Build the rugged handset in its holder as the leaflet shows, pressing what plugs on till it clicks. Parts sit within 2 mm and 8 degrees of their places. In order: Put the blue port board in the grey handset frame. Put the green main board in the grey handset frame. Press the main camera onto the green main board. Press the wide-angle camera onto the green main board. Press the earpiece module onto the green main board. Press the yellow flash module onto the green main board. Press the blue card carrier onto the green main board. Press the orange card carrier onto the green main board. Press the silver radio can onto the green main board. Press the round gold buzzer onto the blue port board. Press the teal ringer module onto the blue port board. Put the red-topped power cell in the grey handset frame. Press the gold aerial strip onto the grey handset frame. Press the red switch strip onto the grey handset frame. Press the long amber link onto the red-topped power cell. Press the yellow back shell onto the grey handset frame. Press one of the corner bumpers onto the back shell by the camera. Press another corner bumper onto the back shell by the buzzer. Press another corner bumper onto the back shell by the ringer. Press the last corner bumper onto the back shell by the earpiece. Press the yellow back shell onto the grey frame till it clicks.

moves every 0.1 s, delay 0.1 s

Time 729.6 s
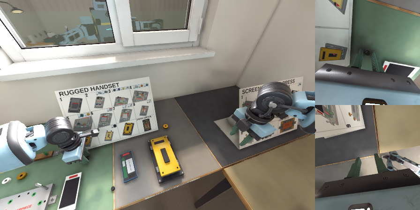C541 R584600313500600500532500405040e640538259 L420629305501600500530500405025e368558251 E497541

hold
hold
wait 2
L499492500
L499484500
L500477500
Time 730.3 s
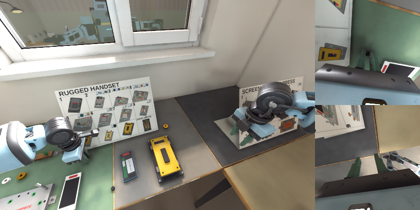C541 R584600313500600500532500405040e640538259 L420628305500600500530500405013e368557250 E497541

L503472501
L515466504
L529465508
L544475512
L555488514e532502544
